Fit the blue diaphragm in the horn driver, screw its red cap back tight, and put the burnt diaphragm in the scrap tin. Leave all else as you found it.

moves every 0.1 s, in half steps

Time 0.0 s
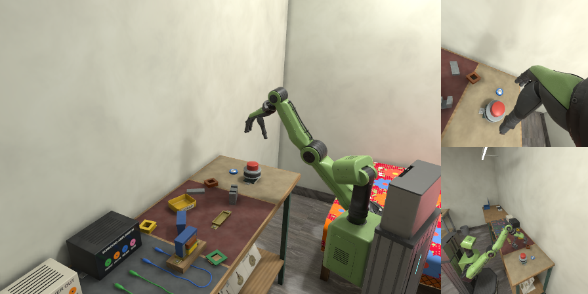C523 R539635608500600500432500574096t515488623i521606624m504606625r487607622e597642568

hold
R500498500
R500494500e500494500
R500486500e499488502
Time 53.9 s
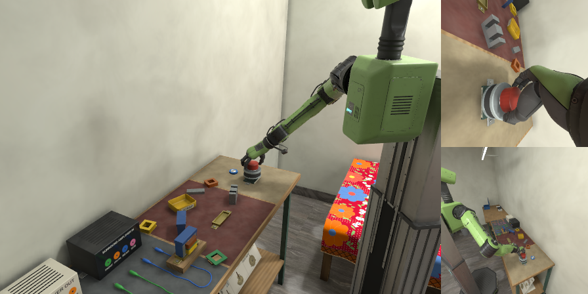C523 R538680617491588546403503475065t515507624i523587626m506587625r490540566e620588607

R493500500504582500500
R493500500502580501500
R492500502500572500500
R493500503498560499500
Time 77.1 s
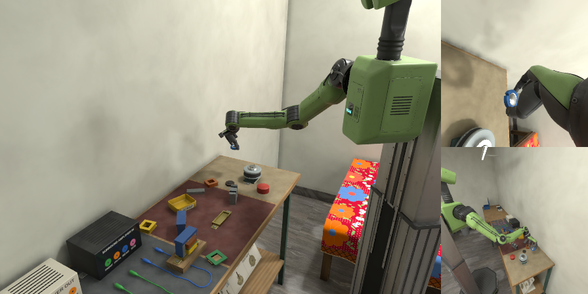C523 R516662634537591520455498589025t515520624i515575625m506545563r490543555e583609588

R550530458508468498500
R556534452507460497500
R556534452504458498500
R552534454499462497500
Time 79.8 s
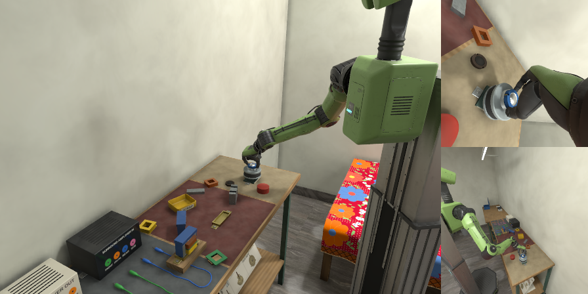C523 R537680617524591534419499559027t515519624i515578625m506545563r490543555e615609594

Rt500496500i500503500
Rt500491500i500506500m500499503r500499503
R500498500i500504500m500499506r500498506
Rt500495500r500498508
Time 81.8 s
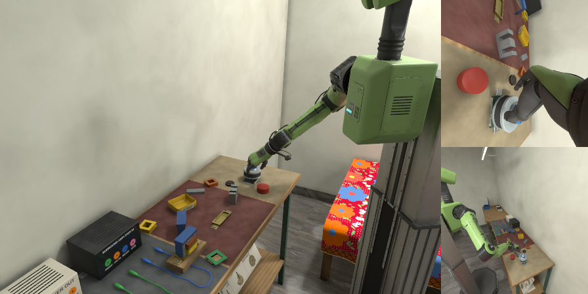C523 R540681604487584553409511461038t515510624i515583625m506543575r490540566e625594603

R524512458503446499500
R526510457502446504500
R528510459503448507500
R530508460502450508500
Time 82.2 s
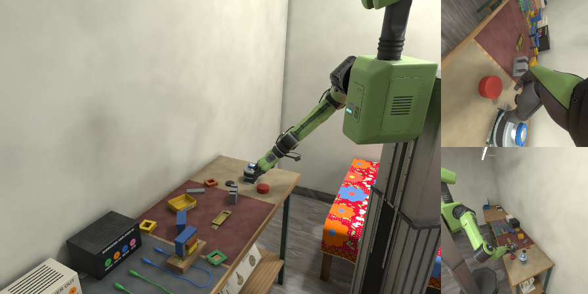C523 R545684594464582546431510428038t515510624i515583625m506543575r490540566e629591603

R529508461503458511500
R526512466503468514500
R521512478502480513500
hold
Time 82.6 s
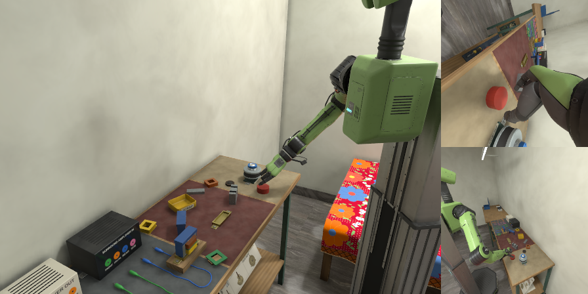C523 R549686588449577538447506415038t515510624i515583625m506543575r490540566e634593600

R501500498500498500500
hold
hold
Rt500499500i500501500
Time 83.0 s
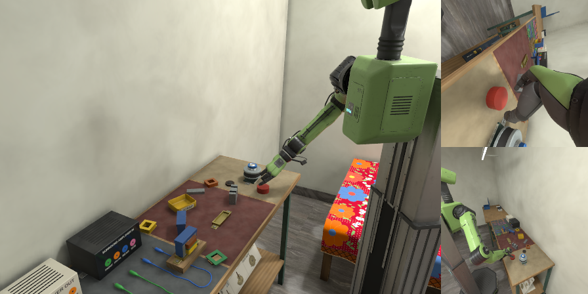C523 R549686588449577538447506415038t515510624i515583625m506543575r490540566e634593600

Rt500494501i502507501m499501511
Rt500487501i505515501m499510532
Rt500482500i506516500m499539547
Rt500483498i506515498m501560538
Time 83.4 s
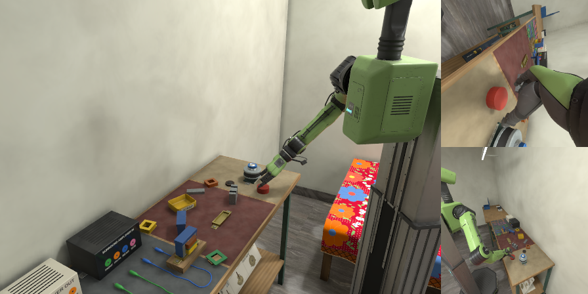C523 R549686588449577538447506415071t515495625i520599626m505563616r490540566e634593600

Ri504509498m501546520
Rm501527503
Rm501512499
hold
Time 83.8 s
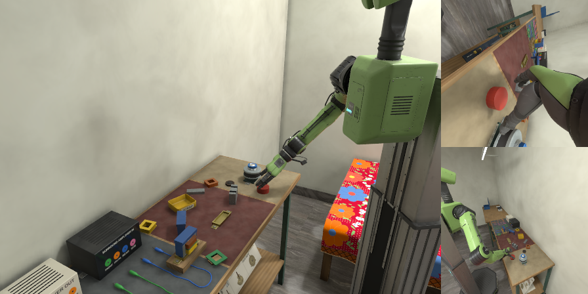C523 R549686588449577538447506415096t515488623i523606624m506604625r490540566e634593600

R500508500500500504500t500508501i500492501m500490500
R500524500501502510500t500512501i500488501m500487500
R503536499502504513500t500514501i500488500m500488500
R502540497503506511500t500513500i501489500m500488500
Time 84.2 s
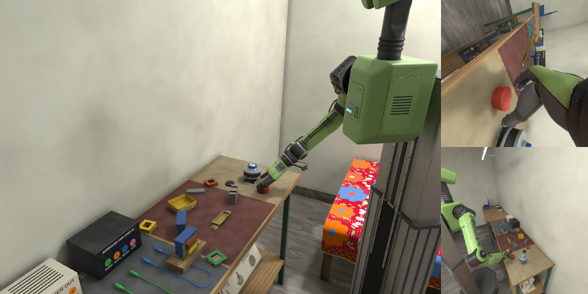C523 R549691588444573539445503416077t515501624i523593625m506592625r490540566e637600595

R499536497502508508500t500513500i500488500m500488500
R499528497502506504500t500513500i500487500m500488500
R500518500502504501500t500506500i500497500m500499500
Rt501514499i500494500m500495499r500501498
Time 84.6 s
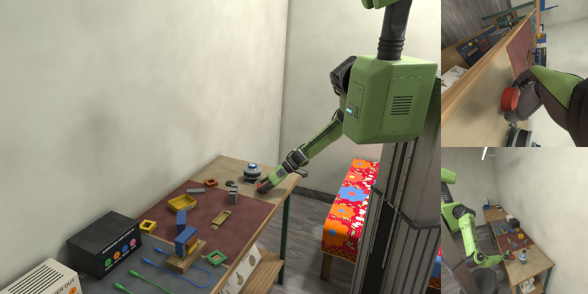C523 R549696588444571543442503419056t514511624i524583625m506583625r490540566e639607588

Rt502525496i499490499m500490498r500500497
R500500500500500500500t503530494i499485498m499485496
Rt502526495m499486497r500500497
Rt502524495m500485497r500500497
Rt502521497i499488499m500488498
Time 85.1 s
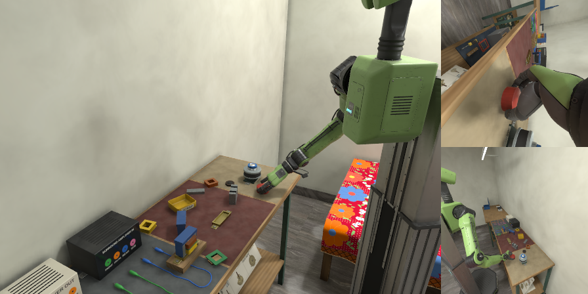C523 R549696588444571543442503419052t515514624i524581625m506581625r490540561e639607588

R500488500500498500500t502518497i499490499m500490498r500500497
R502472501498492496500t501516498i499492500m500492499
R502454501496486495500t501514498i499493500m500493499r500501497
R501440498494482491500t500512499m500494499
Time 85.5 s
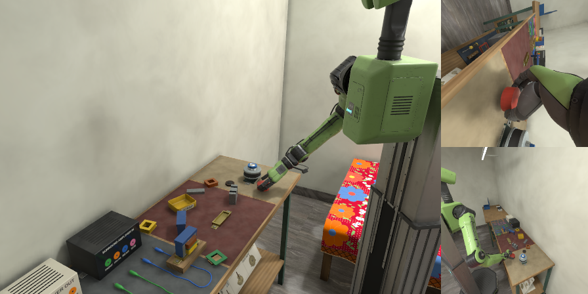C523 R549691588443573538446503416053t515514624i524582626m506581625r490541558e638601594

R498436499491476488500t500511499m500493499r500501498
R497438505488470485500r500501499
R486446527486468484500t500513498
R474448561487470487500t500514498r500501499
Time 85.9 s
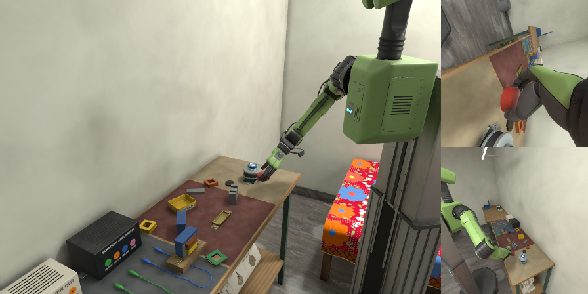C523 R548678589445581520465500406053t515513625i523581626m506581625r490542556e624580609

R466454585491478495500
R465462594497488505500
R473472589503500511500
R479488579507508516500
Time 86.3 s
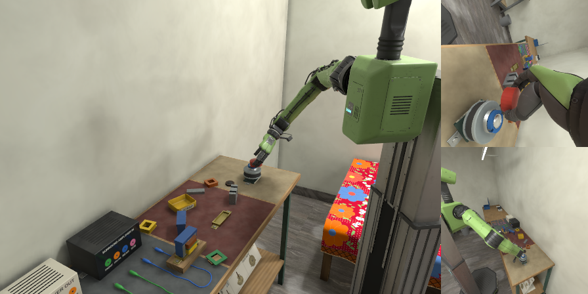C523 R541670608443581511475496403053t515513624i523581626m506581625r490542556e613572613

R488506558509514515500
R495522535510518514500
R498524515508514510500
hold
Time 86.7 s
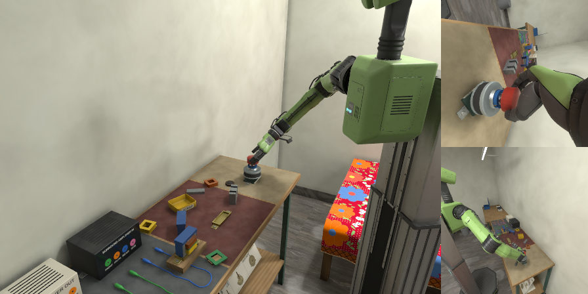C523 R539672617437574523465499406053t515513624i523581626m506581625r490542556e617580610

R497502501502502501500
hold
R500502500
R501504498501504498500
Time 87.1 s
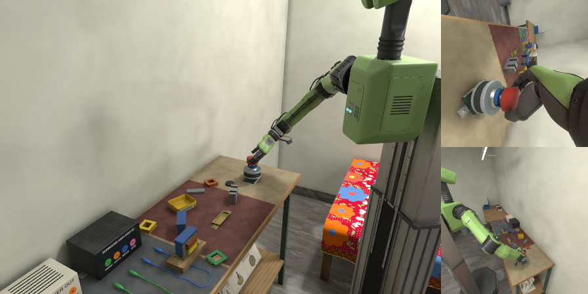C523 R539673618437574524464500407053t515513624i523581626m506581625r490542556e618580610

R499510497502508497500
R498514496501512498500
R499516494503512499500
R500518496504512500500
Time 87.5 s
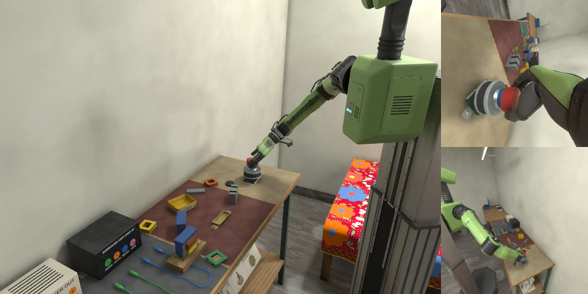C523 R539675617440574530457502410053t515513624i523581626m506581625r490542556e619582609

R499518497503510502500
R499516497502510504500
R501516498501508503500
R501512498502506501500
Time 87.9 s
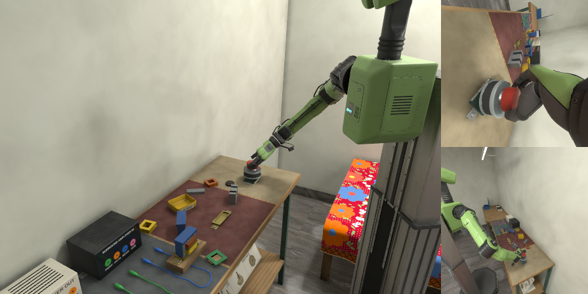C523 R539679617441573535450502413053t515513624i523581626m506581625r490543556e622587606

hold
R500502500500502500500t502514498r500501500
hold
hold
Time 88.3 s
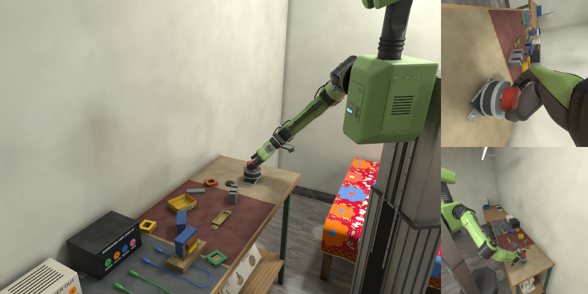C523 R539680617441572537449502414053t514513624i523581626m506581625r490543556e622588606

R497500501495510492500m500493499
R496498500491520485500t503515499
R493498500487532480500
R493498500485542479500
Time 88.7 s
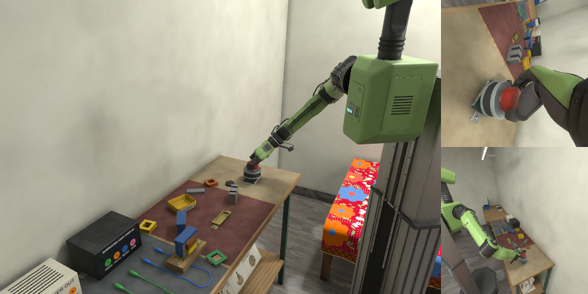C523 R538680617454579539438502422053t514513624i523581626m506581625r490543556e621585608

R493500500483552482500
R493500500483562485500
R491500499487568490500
R493500500493572496500
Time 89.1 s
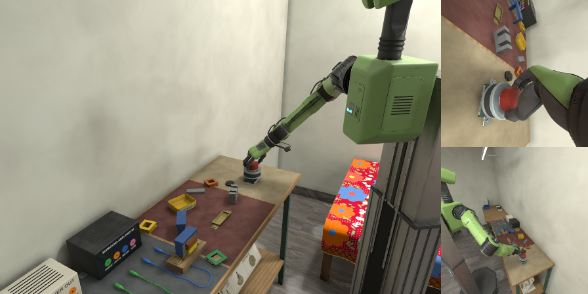C523 R538680617481588544410503456053t515513624i523581626m506581625r490543556e619584608

R494500499497576501500
R493500500503576502500
R493500500504574500500
R493500503502572501500t501514498
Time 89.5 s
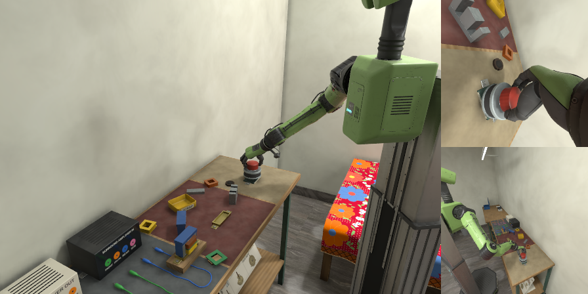C523 R538679617508587548401503511053t515513625i524581626m506581625r490543556e620597601

R492500505497576501500
R494500506496580502500
R495498509493584503500
R496498510495584504500
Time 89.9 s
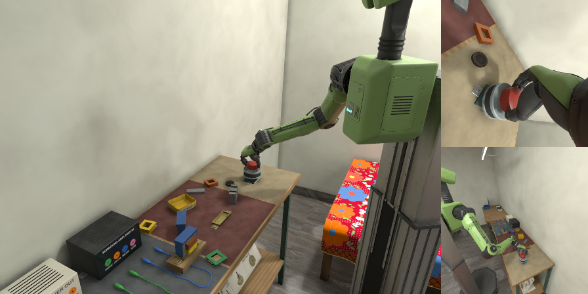C523 R537680617531589533424502565053t514513624i523581626m506581625r490543556e611612591

R498498511495584504500
R499500509498586503500
R501500510500584500500
R501500510501582498500
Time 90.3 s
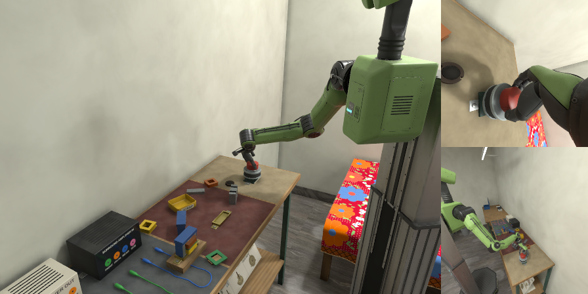C523 R537680617542591506479503598053t514513624i523581626m506581625r490543556e595618583

R501500510501582494500
R501500510499578490500
R502500508497564489500
R503500507498550492500
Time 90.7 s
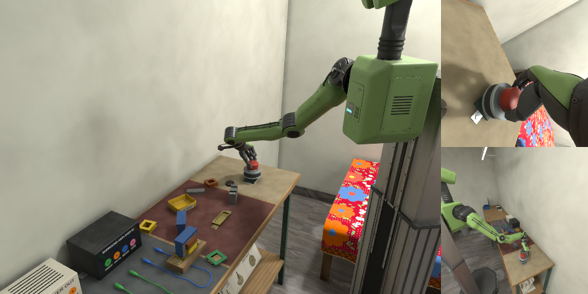C523 R537680618544588481535503593053t514513624i523581626m506581625r490543556e573614577

R502500504498528496500
hold
hold
hold
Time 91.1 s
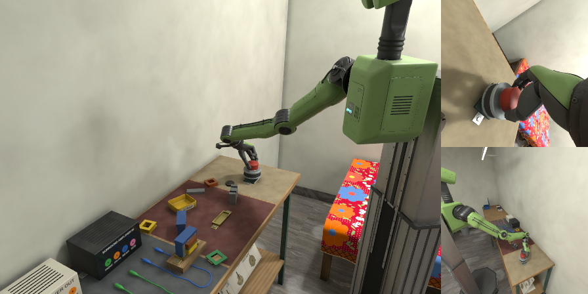C523 R537680618543587475547503588053t515513624i523581626m506581625r490543556e567610577

R502500501
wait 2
R503500502
hold
Rt502514499i499494499m500494499
Rm500495499
Rt502510499i500496499m500496499
Rt500504500i500499500m500499500
R502500501502498501500t500499500i500501500m500501500
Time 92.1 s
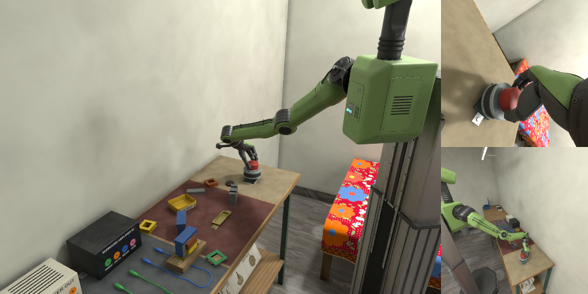C523 R537680618543587475546503589054t515511624i524580625m506580625r490543556e567610577

R501502498502488501500t500498500i500503501m500503500
R501504498502474504500t500498500i500504500m500504500
R502502497503454507500t500497500i500505500m500505500
R501498494503436511500t500497500i500504500m500504500r500498504
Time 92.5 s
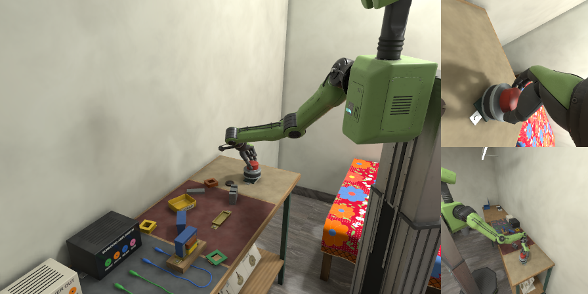C523 R537680618544589488521502598062t515508624i524585625m506585625r490543556e577615578

R503498492501420510500t500497500m500503500r500497506
R501500491499410506500t500499500i500501500r500498507
R499500490499404502500r500499506
R499502490501402498500t500501500r500500504
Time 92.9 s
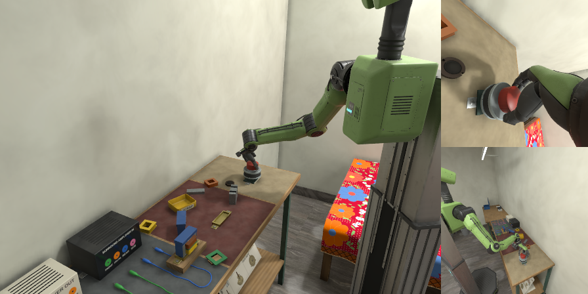C523 R538680618539590518454502589066t515506624i524587626m506587625r490541564e600617585

R499502490503402495500r500500503
R502502489506404494500
R505502491507404497500
R506502494506402499500
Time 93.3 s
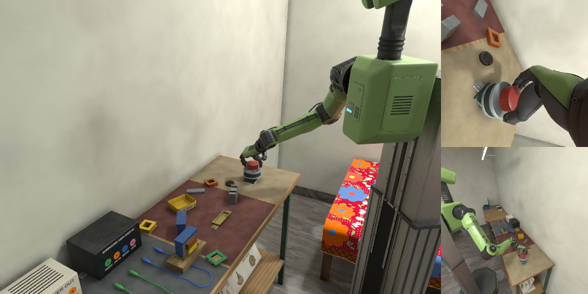C523 R538680617519588545406503534065t515507624i524587626m506587625r490541566e617606595

R507502497500402500500
R507502500497404501500
R506502501497414501500
R506502501500424500500
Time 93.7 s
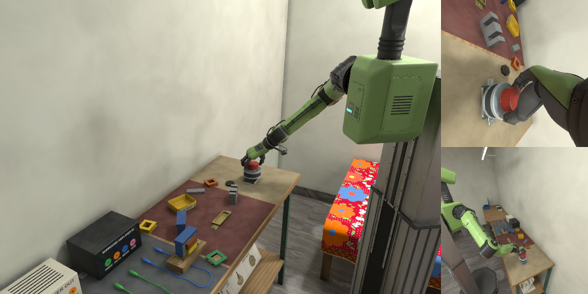C523 R538680617486588546406503466065t515507624i524587626m506587625r490541566e621588606

R506500501505432503500
R508500503509438508500
R506502501515442514500
R508502503517446518500
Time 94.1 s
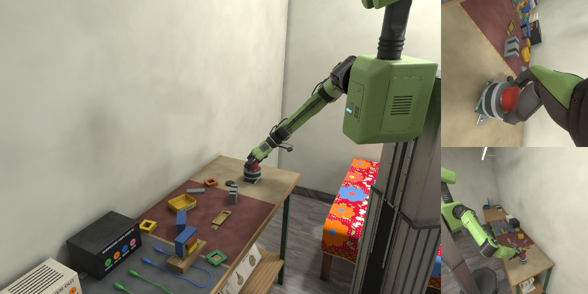C523 R538680617459581541431503427065t515507624i524587626m506587625r490541566e621585608

R508502503519452523500
R507502500516460524500
R503500499509478515500
R500500500504494505500
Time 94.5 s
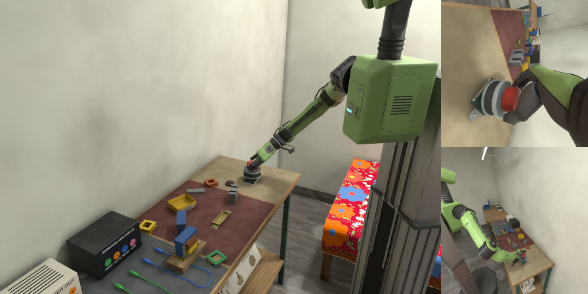C523 R539680617440571537450502413065t515507624i524587626m506587625r490541566e623589605

hold
R500500500500500500500
hold
hold
hold
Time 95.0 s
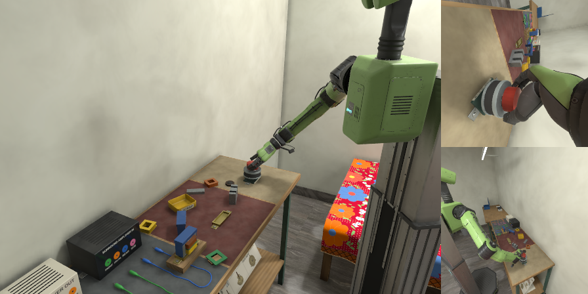C523 R539680617440571537450502413065t515507624i524587626m506587625r490541566e623589605

hold
R499498497
R498498496
hold
hold
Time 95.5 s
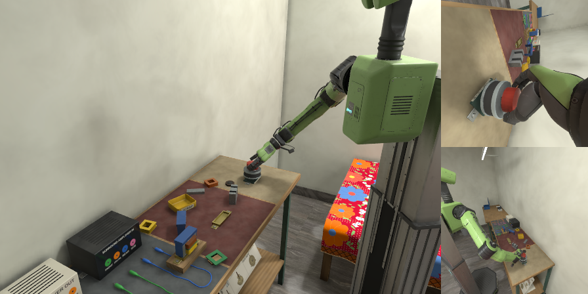C523 R538680617440571537450502413065t515507624i524587626m506587625r490541566e623589605

hold
Rt500505500i500496500m500495500
hold
Rt500505500i500496500m500495500
R500500500499504497500t500504500i500496500m500495500
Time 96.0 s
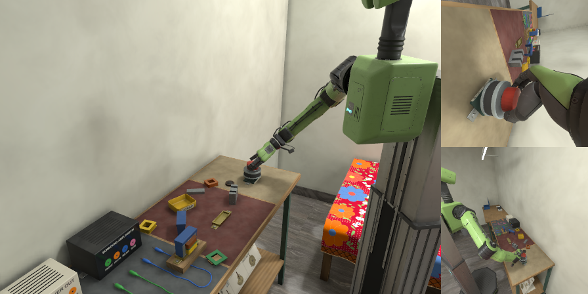C523 R538680617440571537450502413057t515511624i524583626m506582626r490541566e623589605

R498498499495510492500t500501500i500500499m500499500
R497498498491516488500t501511499i500495500m500495499r500500499
R496498500489528484500t502523496i499490499m500489497r500500497
R494498499486536482500t502529495i499486499m499486497
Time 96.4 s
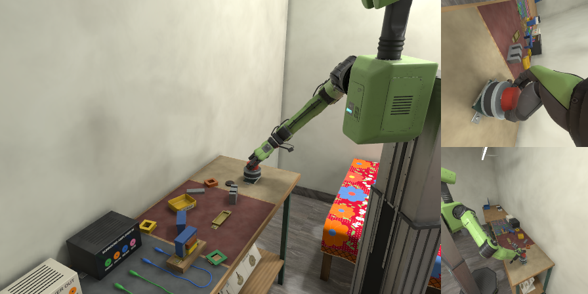C523 R538680617454579540437502423053t515513624i524581625m507581625r490541564e621587607

R494496499484544483500t502525496i499488499m499488497r500500497
R492496497485548486500t502523496m500487497r500500497
R494498499487552490500t502520497i499490499m500489498
R494498499490556494500t501518498i499491499m500491499r500500497
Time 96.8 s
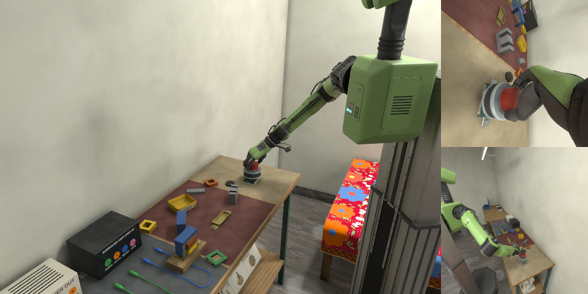C523 R538680617478587544413503451052t515513624i524580626m506580625r490541561e620584608

R494498499495562497500t501516498i499493499m500492499r500500497
R494498499498570499500t501514498
R494498501502580501500t500513498i499494499m500493499r500501497
R493500503502588501500t500513499
